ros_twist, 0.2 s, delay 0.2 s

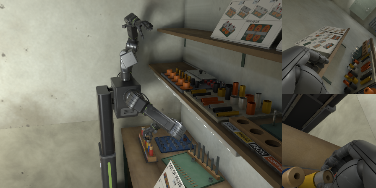R 201 -25 913, 7 9 -99, -79 61 0, 18, tips 12 22 104, 20 52 105, 3 54 104, -9 36 48, -18 35 43. L 180 -83 1701, 30 -53 -80, -18 79 -59, 81, tips 13 10 103, 18 -89 104, 3 -90 105, -11 -90 102, -24 -88 86. Base. Camera -227 -1563 1816, 23 92 -32, 97 -25 -2

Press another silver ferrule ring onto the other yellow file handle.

right_twist: {linear: {x: 0.002, y: 0.001, z: -0.029}, angular: {x: 0.00, y: 0.00, z: 0.00}}
right_gripper: {position: 0.002}
right_thumb: {thumb_x: 0.000, thumb_y: 0.000, thumb_z: 0.000}
right_index: {index_x: 0.000, index_y: 0.000, index_z: 0.000}
right_middle: {middle_x: 0.000, middle_y: 0.000, middle_z: 0.000}
right_ring: {ring_x: 0.000, ring_y: 0.000, ring_z: 0.000}
right_little: {little_x: -0.001, little_y: 0.000, little_z: -0.006}
left_twist: {linear: {x: 0.000, y: 0.000, z: 0.000}, angular: {x: 0.00, y: 0.00, z: 0.00}}
left_gripper: {position: 0.081}
left_thumb: {thumb_x: 0.000, thumb_y: 0.000, thumb_z: 0.000}
left_index: {index_x: 0.000, index_y: 0.000, index_z: 0.000}
left_middle: {middle_x: 0.000, middle_y: 0.000, middle_z: 0.000}
left_ring: {ring_x: 0.000, ring_y: 0.000, ring_z: 0.000}
left_little: {little_x: 0.000, little_y: 0.000, little_z: 0.000}
cmd_vel: {linear: {x: 0.000, y: 0.000}, angular: {z: 0.00}}
